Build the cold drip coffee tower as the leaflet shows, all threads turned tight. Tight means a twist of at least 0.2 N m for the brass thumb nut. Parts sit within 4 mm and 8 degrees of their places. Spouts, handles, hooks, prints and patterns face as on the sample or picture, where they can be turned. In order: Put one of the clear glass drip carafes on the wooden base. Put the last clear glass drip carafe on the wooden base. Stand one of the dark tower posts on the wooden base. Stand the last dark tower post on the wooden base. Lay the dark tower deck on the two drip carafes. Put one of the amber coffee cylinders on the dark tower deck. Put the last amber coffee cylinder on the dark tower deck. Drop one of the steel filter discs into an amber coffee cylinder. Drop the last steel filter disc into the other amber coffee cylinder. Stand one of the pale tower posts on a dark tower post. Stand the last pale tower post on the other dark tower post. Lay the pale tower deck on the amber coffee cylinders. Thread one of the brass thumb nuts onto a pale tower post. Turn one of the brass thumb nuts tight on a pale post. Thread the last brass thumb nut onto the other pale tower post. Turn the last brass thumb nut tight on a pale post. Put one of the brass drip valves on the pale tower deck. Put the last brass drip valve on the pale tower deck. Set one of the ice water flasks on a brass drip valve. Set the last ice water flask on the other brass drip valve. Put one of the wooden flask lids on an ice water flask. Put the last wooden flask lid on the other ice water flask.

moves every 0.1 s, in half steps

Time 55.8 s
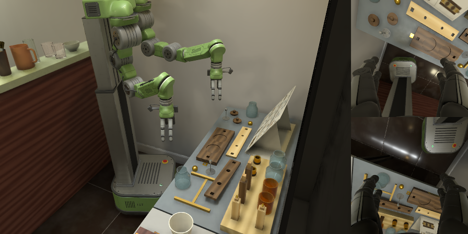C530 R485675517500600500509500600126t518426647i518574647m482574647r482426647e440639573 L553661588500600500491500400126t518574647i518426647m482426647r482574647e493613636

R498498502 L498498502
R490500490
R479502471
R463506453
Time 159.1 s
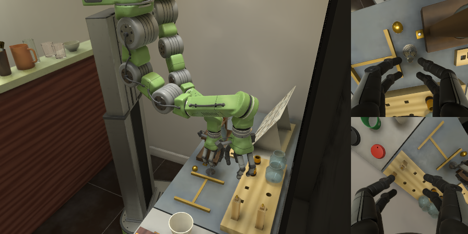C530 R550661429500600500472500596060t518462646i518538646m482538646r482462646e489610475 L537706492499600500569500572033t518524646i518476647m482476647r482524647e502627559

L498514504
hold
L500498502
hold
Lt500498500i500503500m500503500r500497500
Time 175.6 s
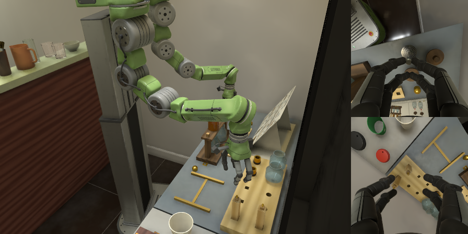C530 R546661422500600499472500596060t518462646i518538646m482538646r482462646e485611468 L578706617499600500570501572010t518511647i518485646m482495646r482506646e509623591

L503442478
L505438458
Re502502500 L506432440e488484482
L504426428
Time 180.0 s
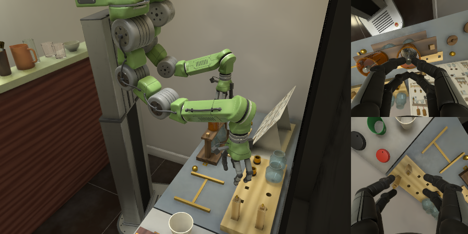C530 R546661421500600500472500596060t518462646i518538646m482538646r482462646e486612467 L559666556499600500570501572010t518511647i518485646m482495646r482506646e487616580

L498516500
L498510502
L498504502
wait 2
Lt500496498i500507497m500506497r500494497
Lt500501500i500501500m500501500r500499500
Li500499500m500499500r500501500
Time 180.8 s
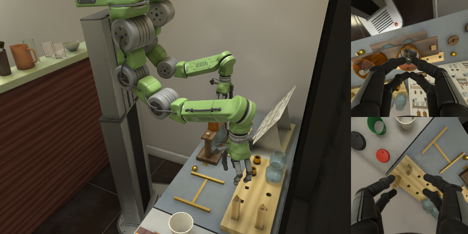C530 R546661421500600500472500596060t518462646i518538646m482538646r482462646e486612467 L559668556499600500570500572012t518512647i518484647m482494647r482507647e487617580

Lt500501500i500498500m500498500r500502500
Lt500502500i500498500r500502500
Lt500503500i500497500m500497500r500503500
Lt500508500i500492500m500488500r500511500
Lt500506500i500494500m500488500
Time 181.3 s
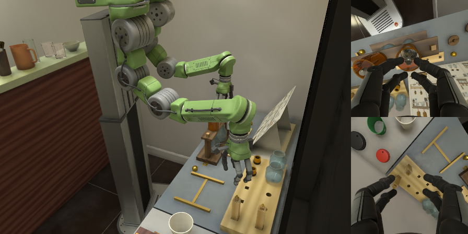C530 R546661421500600500472500596060t518462646i518538646m482538646r482462646e486612467 L559668556499600500570500572020t518516647i518480647m482490647r482512646e487617580

Li500497500
Lt500502500i500501500m500495500r500504500
hold
Li500502500
hold
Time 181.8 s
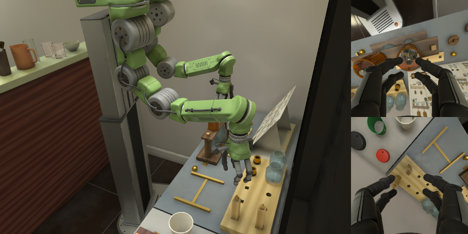C530 R546661421500600500472500596060t518462646i518538646m482538646r482462646e486612467 L559668556499600500570500572025t518520646i518478647m482480647r482520646e487617580

Lt500502500
Li500501500
R508506496t500505500i500495500m500495500r500505500 L500486502
R526520487t500511500i500489500m500489500r500511500 L498466502
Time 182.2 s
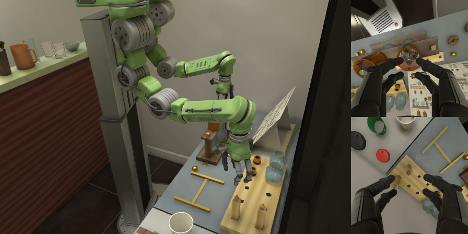C530 R547661421500600500472500596058t518463646i518537646m482537646r482463646e486612467 L559667556500600500569500572025t518521646i518480646m482480647r482520646e487617580

R549536475t500502500i500496500m500496500r500504500 L506462508
R567550468t500507499i500488498m500488498r500512498 L519472520t500499500
R577558462t500503500i500497500m500497500r500503500 L535482541
R577558462i500496501m500496501r500504501 L550490563
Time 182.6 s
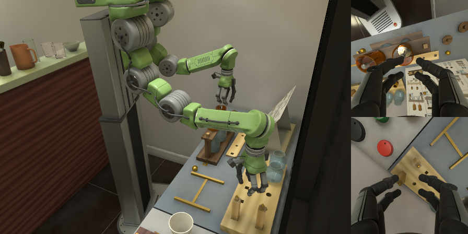C530 R560672414499600500472500596039t518471646i518526645m482526646r482474645e498611459 L563661561500600500570500572025t518521646i518480646m482480647r482520646e490614579

R561556472t500500501i500500501m500499501r500500501 L556496581
R534558485t500506499i500489498m500489498r500511498 L554496591
R512564496t500501500i500499500m500499500r500501500 L546496597
R500570502t500504500i500495499m500495499r500505499 L537496603
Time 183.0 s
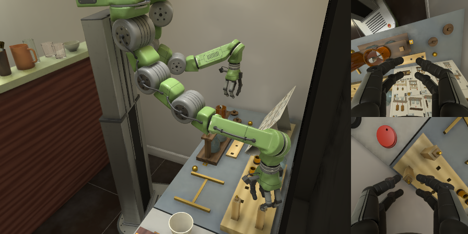C530 R570686410499600500472500596030t518475646i518521645m482521646r482479645e507609453 L575660579499600499570501572025t518520646i518480646m482480647r482520646e500612581

R498562502t500499501i500505501m500505501r500495501 L527496605
R498542502 L519496607502500498500
R498520502 L511498606
R498508502t500499500 L503498606
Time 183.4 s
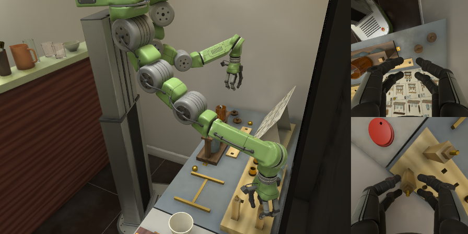C530 R569695410499600500472500596034t518475647i518525646m482525646r482475646e509610452 L580660600500600499570501572025t518520646i518480646m482480647r482520646e506611586

L495498600
Re502500500 L490498586e511486524
L488498564
L491498538
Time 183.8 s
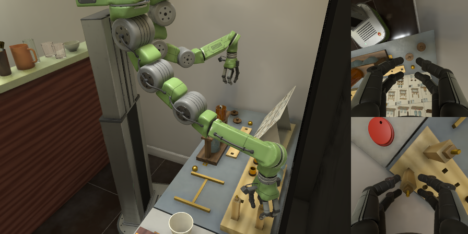C530 R570696410500600499472500596036t518474647i518526646m482526647r482474646e509610452 L579659621500600499570501572025t518520646i518480646m482480647r482520646e509608592

L495498520
hold
R498498500 L498498502
hold
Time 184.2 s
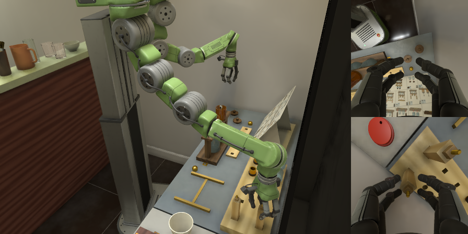C530 R570696410500600500472500596036t518474647i518526646m482526647r482474646e509610452 L579659623500600500570500572025t518520646i518480646m482480647r482520646e509608592

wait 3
R496498500 L498498498
hold
hold
R498498500
hold
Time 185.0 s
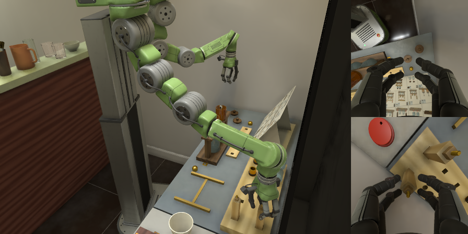C530 R569696410500600500472500596036t518474647i518526646m482526647r482474646e509610452 L579659623500600500570500572025t518520646i518480646m482480647r482520646e509608592

Rt500503500i500498500m500497500r500502500
Rt500505500i500495500m500495500r500505500
Rt500505500
Rt500505500i500495500m500495500r500505500
Rt500505500i500495500m500495500r500505500
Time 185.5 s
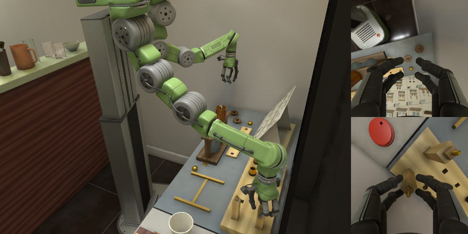C530 R569696410500600500472500596024t518480647i518521646m482520647r482479646e509610452 L579659623500600500570500572025t518520646i518480646m482480647r482520646e509608592

Rt500505500m500495500
Rt500505500i500495500m500495500r500505500
Rt500505500i500495500m500495500r500505500
Rt500505500i500495500m500495500r500505500
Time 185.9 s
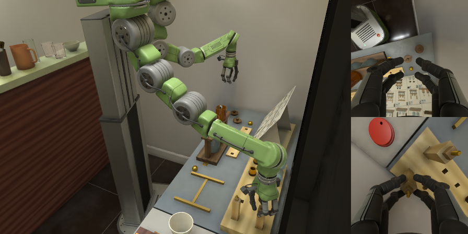C530 R569696410500600500472500596014t518486647i518516646m482515647r482484646e509610452 L579659623500600500570500572025t518520646i518480646m482480647r482520646e509608592

Rt500505500i500495500m500495500r500505500
Rt500505500i500495500m500495500r500505500
Rt500505500i500495500m500495500r500505500
Rt500503500i500495500m500499500r500505500
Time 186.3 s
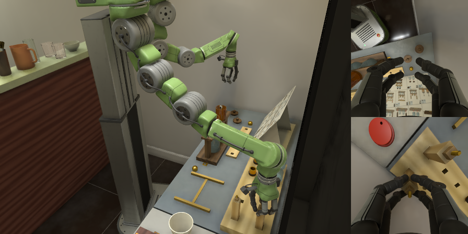C530 R569696410500600499472500596002t518492647i518510647m482510647r482489647e509610452 L579659623500600500570500572025t518520646i518480646m482480647r482520646e509608592

Rt500499500i500495500r500500499
Rt500506497i500492496m500490496r500509496
Rt500513493i500484491m500480490r500517491
Rt500519490i500478487m500474486r500525487
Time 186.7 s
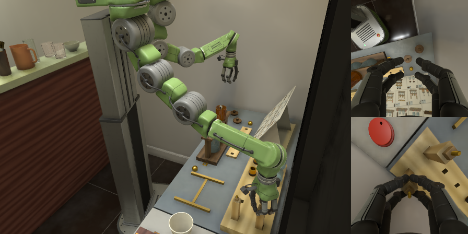C530 R569696410500600500472500596000t519493646i518507646m482508646r482491646e509610452 L579659623500600500570500572025t518520646i518480646m482480647r482520646e509608592

Rt500517491m500476487
Rm500477488r500523488
Rt499515492
hold
R498494500 L496500504
R498474500 L485500522
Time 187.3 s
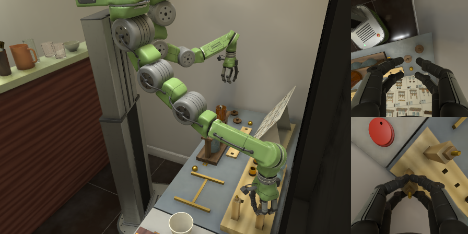C530 R569695410500600500472500596000t519495645i518507645m482508646r482492646e509610452 L579659623500600500570500572025t518520646i518480646m482480647r482520646e509608592

R498450502 L475498539
R498444512 L469498553
R495450526 L467500555
R497456554 L473500541
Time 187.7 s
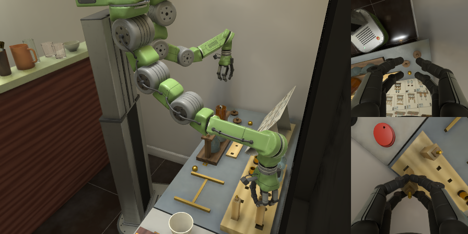C530 R569685412500600499472501596000t519495645i518507645m482508646r482492646e506611456 L573659633500600500570500572025t518520646i518480646m482480647r482520646e507608595

R498462582 L483498526
R496466598
R495466604 L498498504
R495468606
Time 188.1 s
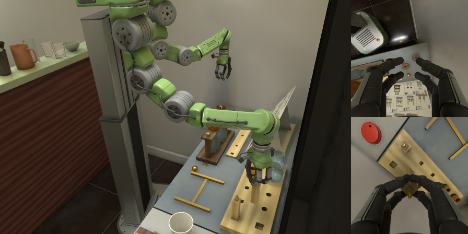C530 R569677432500600499472501596000t519495645i518507645m482508646r482492646e499615467 L571659637500600500570500572025t518520646i518480646m482480647r482520646e507608596

R495468608
R495466606
R495466606
R495466608
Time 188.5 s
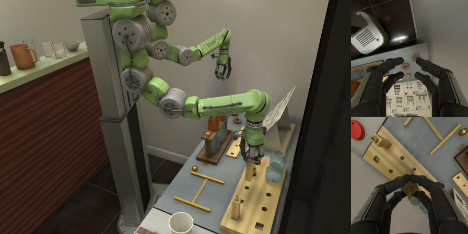C530 R568670455500600499472501596000t519495645i518507645m482508646r482492646e494617476 L571659637500600500570500572025t518520646i518480646m482480647r482520646e507607596

R495466606
R495466606
R495466608
R493468606
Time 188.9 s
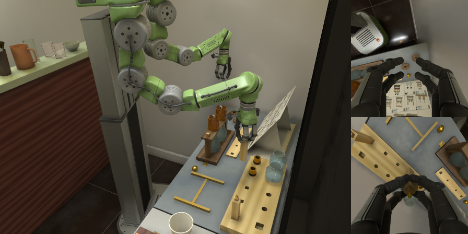C530 R567663478500600499472501596000t519495645i518507645m482508646r482492646e492616483 L571659637500600500570500572025t518520646i518480646m482480647r482520646e507608596

R495466604502498500500
R495466604
R495466606
R495466606
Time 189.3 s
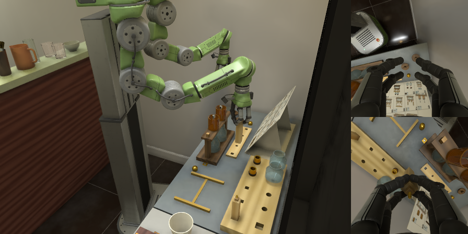C530 R567656498500600499472501596000t519495645i518507645m482508646r482492646e493613489 L571659637500600500570500572025t518520646i518480646m482480647r482520646e507608596

R493466604
R493464604
R495464604
R495466602
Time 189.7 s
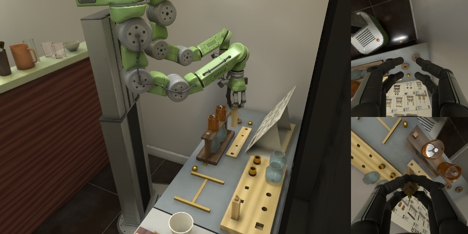C530 R566649522500600499472501596000t519495645i518507645m482508646r482492646e498609498 L571659637500600500570500572025t518520646i518480646m482480647r482520646e507608596

R493466602
R493466604
R495468606t499514493i501479488m501477487r501523488
R493476606i501479488m501477487r501523488
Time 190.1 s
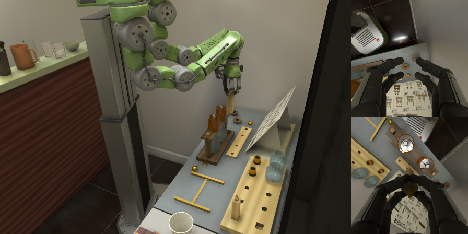C530 R565641548500600499472501596000t519495645i518507645m482508646r482492646e503604509 L571659637500600500570500572025t518520646i518480646m482480647r482520646e507608596

R493488606i501479489m501477488r501523488
R493508600i501479489m501477488r501523488
R496526588i501479489m501477488r501523488
R496542564i501479489m501477488r501523488
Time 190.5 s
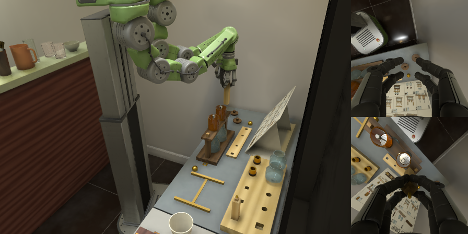C530 R564643570499600498472501596000t519494646i518507645m482508646r482492646e508601522 L571659637500600500570500572025t518520646i518480646m482480647r482520646e507608596

R497548540t498514493i501479489m501477488r501523488
R498542516i501479489m501477488r501523488
R498528502i501479489m501477488r501523488
R496516496i502479489m502477488r502523488
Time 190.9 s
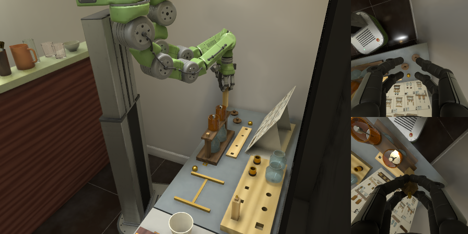C530 R564652576500600499472501596000t519494646i518507645m482508646r482492646e508603525 L571659637500600500570500572025t518520646i518480646m482480647r482520646e507608595

Ri502479489m502477488r502523488
R498500496i502479489m502477488r502523488
Ri502479489m502477488r502523488
Ri502479489m502477488r502523488
Ri502479489m502477488r502523488
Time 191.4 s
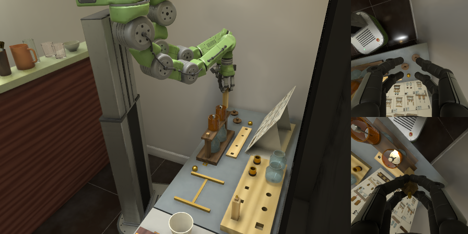C530 R564653576500600500472500596000t519494646i518507645m482508646r482492646e508604525 L571659637500600500570500572025t518520646i518480646m482480647r482520646e507608596

R498498496i502479489m502477488r502523488 L496498496
Ri502479489m502477488r502523488
R496498496i502479489m502477488r502523488
Ri502479489m502477488r502523488
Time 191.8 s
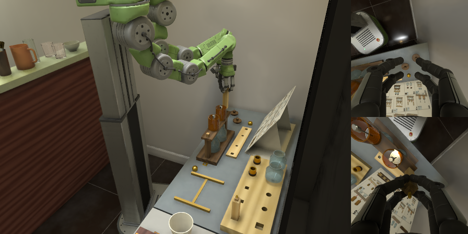C530 R564653575500600500472500596000t519494646i518507645m482508646r482492646e508604524 L571659637500600500570500572025t518520646i518480646m482480647r482520646e507608595

Ri502479488m502477487r502523487
Ri502479488m502477487r502523487
R500502500i502479489m502477488r502523488
R500510502i502479489m502477488r502523488
R500512502i502479489m502477488r502523488
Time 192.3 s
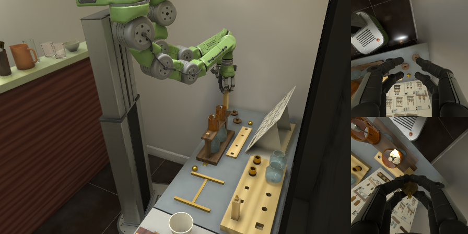C530 R565654575500600500472500596000t519494646i518507645m482508646r482492646e508604524 L571659637500600500570500572025t518520646i518480646m482480647r482520646e507608595

R498506502i502479489m502477488r502523488
Ri502479489m502477488r502523488
R496498498i502479489m502477488r502523488
Ri502479488m502477487r502523487
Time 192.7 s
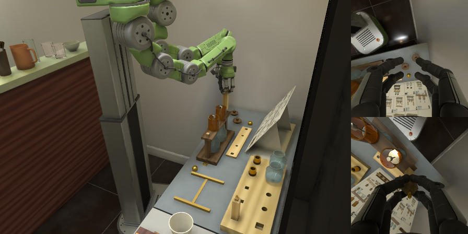C530 R565655576500600500472500596000t519494646i518507645m482508646r482492646e508604525 L571659637500600500570500572025t518520646i518480646m482480647r482520646e507608595

Ri502479488m502477487r502523487
R496502496i502479489m502477488r502523488
R496506496i502479489m502477488r502523488
R498508498i502479489m502477488r502523488
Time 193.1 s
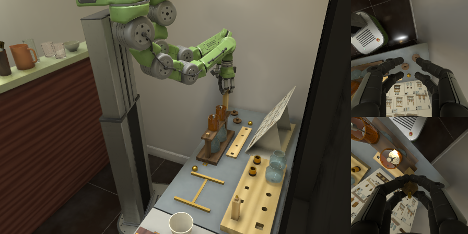C530 R565656576500600500472500596000t519494646i518507645m482508646r482492646e508605524 L571659637500600500570500572025t518520646i518480646m482480647r482520646e507608595

R498506498i502479489m502477488r502523488
R498506498i502479489m502477488r502523488
R496508498i502479489m502477488r502523488
R496512498i502479489m502477488r502523488
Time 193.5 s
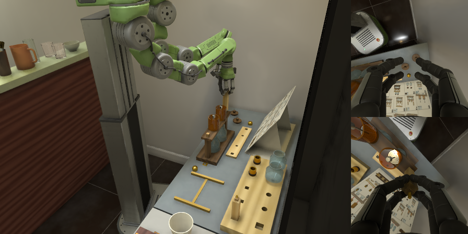C530 R565657576500600500472500596000t519494646i518507645m482508646r482492646e508605524 L571659637500600500570500572025t518520646i518480646m482480647r482520646e507608595

R496514496500498500500i502479489m502477488r502523488
R496516496i502479489m502477488r502523488
R496520494502500500500i502479489m502477488r502523488
R494522494i502479489m502477488r502523488
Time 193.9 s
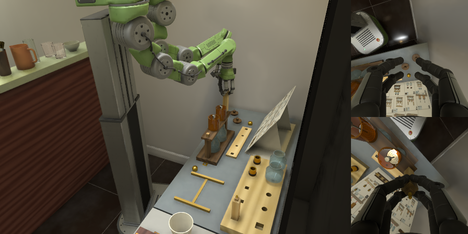C530 R565658576501600501471499596000t519495645i518507645m482508646r482492646e508606524 L571659637500600500570500572025t518520646i518480646m482480647r482520646e507608595

R494522494i502479488m502477487r502522488
Ri502479488m502477487r502522488
Rt500514492
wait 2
R494522492t499521488i500469480m500467479r500532480
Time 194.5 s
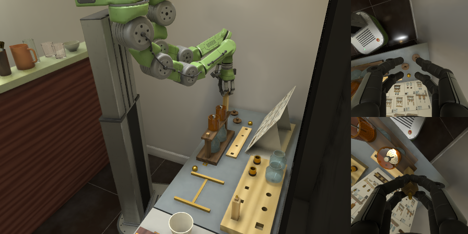C530 R565658576501600501471499596000t519495645i518507645m482508645r482492645e507606524 L571659637500600500570500572025t518520646i518480646m482480647r482520646e507608596

R494526490t499524485i500465476m500463475r500536475
R494530490t499525484i500464475m500463474r500537474
R494534490
R494534490
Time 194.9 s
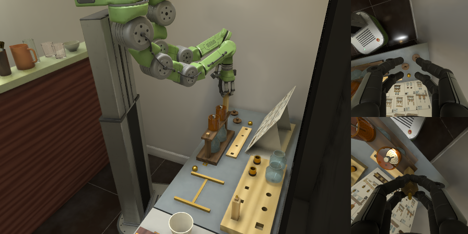C530 R565660575501600502471498596000t520496644i518507645m482507645r482492645e507606523 L571659637500600500570500572025t518520646i518480646m482480647r482520646e507608595

R494534490
R494530490
hold
hold
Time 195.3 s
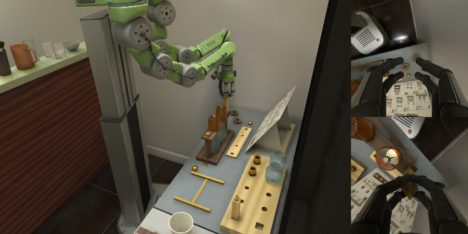C530 R565661575501600502471498596000t520497644i518507645m482507645r482492645e507607523 L571659637500600500570500572025t518520646i518480646m482480647r482520646e507608596

R492512494496500500500
R492502498496500498500
R496500500
R496500498
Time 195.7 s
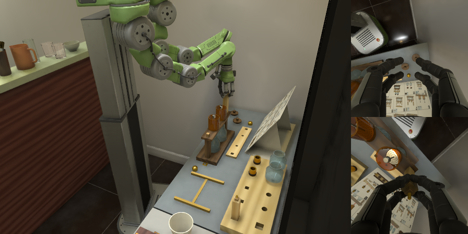C530 R565661575502600501471500596000t520497644i518507645m482507645r482492645e506607523 L571659637500600500570500572025t518520646i518480646m482480647r482520646e507608595

hold
hold
Rt499518489i500471482m500470482r500529482
Rt499506497i500489495m500489495r500511495
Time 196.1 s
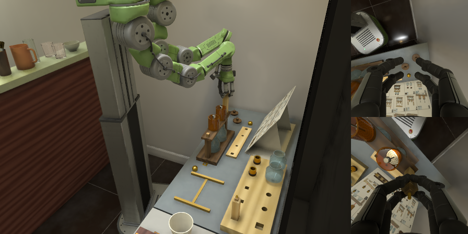C530 R565661575502600501471500596000t520496644i518507645m482507645r482492645e506607523 L571659637500600500570500572025t518520646i518480646m482480647r482520646e507608595

Rt500499500i500501500m500501500r500499500
Rt500499500m500501500
Rt500499500i500502500m500501500r500499500
Rt500498500i500502500m500502500r500499500
Rt499493500i500506500m500505500r500495500
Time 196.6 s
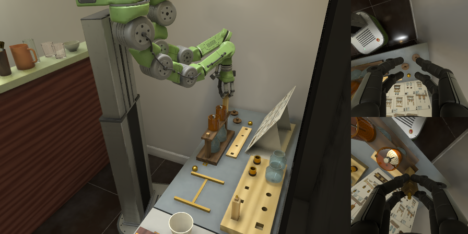C530 R565661575502600501471500596000t520493645i518510646m482510646r482489646e506607523 L571659637500600500570500572025t518520646i518480646m482480647r482520646e507608595

Rt498487500i500511500m500511500r500489500
Rt498489501i500511501m500512501
Ri500506501m500506501r500495501
Ri500501501
Rm500499500
hold
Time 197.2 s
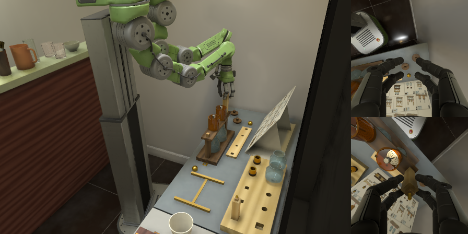C530 R565661575502600500471500596023t518481646i518520647m482520647r482480647e506607523 L571659637500600500570500572025t518520646i518480646m482480647r482520646e507608595

hold
R496474492t500494501i500506500m500506500r500494500
R496448484t500493500i500507500
R495436472
